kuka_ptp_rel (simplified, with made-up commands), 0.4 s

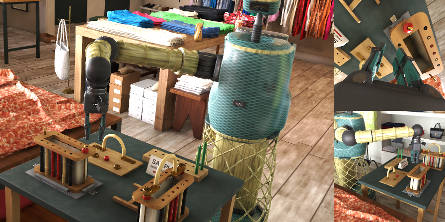R joints 103 48 83 79 97 95 4, 868 -378 182, 1 -1 -100, 45 -89 1, 31. Torso joints 541. Base. Camera 2037 277 801, -88 -30 -36, -36 93 10

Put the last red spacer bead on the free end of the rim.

PTP_REL {A1 -1.44, A2 8.94, A3 -0.95, A4 14.65, A5 -1.13, A6 -2.80, A7 9.98}
SET_torso({t1 -0.8})
